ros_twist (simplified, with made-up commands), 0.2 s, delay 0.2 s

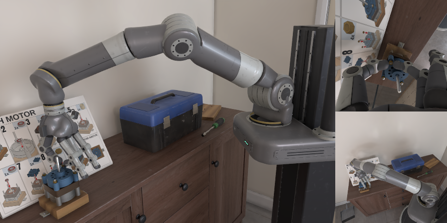R 756 63 117, 0 0 -100, -90 44 0, 10, tips 0 -18 158, 30 105 172, 0 15 160, -30 103 173. Base. Camera 473 915 555, -7 -95 -31, -100 8 -3

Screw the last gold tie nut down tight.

twist: {linear: {x: 0.000, y: 0.001, z: -0.002}, angular: {x: 0.00, y: 0.00, z: 1.95}}
gripper: {position: 0.011}
thumb: {thumb_x: 0.000, thumb_y: 0.000, thumb_z: 0.000}
index: {index_x: 0.000, index_y: 0.020, index_z: -0.018}
middle: {middle_x: 0.000, middle_y: 0.000, middle_z: 0.000}
ring: {ring_x: 0.000, ring_y: 0.027, ring_z: -0.022}
cmd_vel: {linear: {x: 0.000, y: 0.000}, angular: {z: 0.00}}
